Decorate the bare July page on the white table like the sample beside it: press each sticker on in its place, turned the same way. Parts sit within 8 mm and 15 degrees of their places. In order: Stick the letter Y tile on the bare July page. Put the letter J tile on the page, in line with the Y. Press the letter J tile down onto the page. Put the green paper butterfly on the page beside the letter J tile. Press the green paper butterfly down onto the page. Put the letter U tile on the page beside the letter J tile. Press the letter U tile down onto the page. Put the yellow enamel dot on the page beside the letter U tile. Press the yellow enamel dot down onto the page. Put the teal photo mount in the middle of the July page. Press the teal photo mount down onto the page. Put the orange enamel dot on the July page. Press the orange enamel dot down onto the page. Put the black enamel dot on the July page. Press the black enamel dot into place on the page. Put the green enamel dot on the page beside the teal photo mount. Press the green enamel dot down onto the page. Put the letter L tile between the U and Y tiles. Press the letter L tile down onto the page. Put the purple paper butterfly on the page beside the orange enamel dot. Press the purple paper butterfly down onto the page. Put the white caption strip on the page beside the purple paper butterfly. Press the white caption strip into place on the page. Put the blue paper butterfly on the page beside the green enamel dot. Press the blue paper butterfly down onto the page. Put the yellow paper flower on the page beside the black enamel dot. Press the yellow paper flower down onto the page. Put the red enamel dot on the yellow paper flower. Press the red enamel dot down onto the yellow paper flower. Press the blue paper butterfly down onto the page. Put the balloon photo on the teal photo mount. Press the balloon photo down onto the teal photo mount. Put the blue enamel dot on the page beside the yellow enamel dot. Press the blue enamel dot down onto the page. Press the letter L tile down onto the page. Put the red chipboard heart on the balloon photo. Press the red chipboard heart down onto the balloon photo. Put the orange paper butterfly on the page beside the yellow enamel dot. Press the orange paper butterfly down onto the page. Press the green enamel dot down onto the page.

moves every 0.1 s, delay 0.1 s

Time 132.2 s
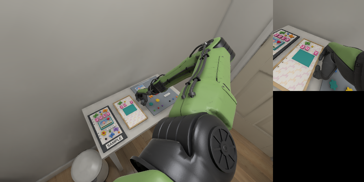C548 R512661368480592467438514577010t517529607i518563607m506544574r490540566e571556338 E449548

R549502516497495504500t500501500i499500500r500500499
R549501514499496503500
R549500513501498502500i500501501m499500500
R549500513503499501500r500500501
R549499512505499500500
